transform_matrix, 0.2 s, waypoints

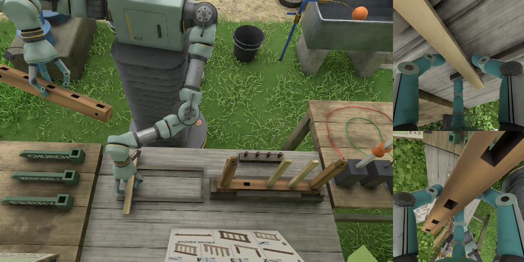R 462 -210 1170, 46 20 -87, -89 19 -42, 44, tips 0 -36 147, 23 14 145, -22 14 145. L 612 6 773, 28 5 -96, -16 99 0, 50, tips 0 33 147, 29 -17 147, -29 -17 147. Base. Camera 930 322 1849, -51 -7 -86, -18 98 3
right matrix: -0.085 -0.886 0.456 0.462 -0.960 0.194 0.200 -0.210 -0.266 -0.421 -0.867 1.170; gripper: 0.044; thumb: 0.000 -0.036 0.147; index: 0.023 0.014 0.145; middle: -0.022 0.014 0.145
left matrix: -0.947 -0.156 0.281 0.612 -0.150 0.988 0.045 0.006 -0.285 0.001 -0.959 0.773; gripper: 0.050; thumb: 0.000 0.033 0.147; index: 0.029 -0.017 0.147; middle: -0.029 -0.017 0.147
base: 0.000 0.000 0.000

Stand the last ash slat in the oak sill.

right matrix: -0.084 -0.885 0.458 0.462 -0.961 0.194 0.198 -0.209 -0.264 -0.424 -0.866 1.171; gripper: 0.029; thumb: 0.000 -0.019 0.141; index: 0.021 0.002 0.142; middle: -0.021 0.002 0.142
left matrix: -0.945 -0.161 0.285 0.612 -0.155 0.987 0.046 0.006 -0.289 -0.001 -0.957 0.767; gripper: 0.027; thumb: 0.000 0.022 0.147; index: 0.018 -0.011 0.147; middle: -0.019 -0.011 0.147
base: 0.000 -0.001 0.000
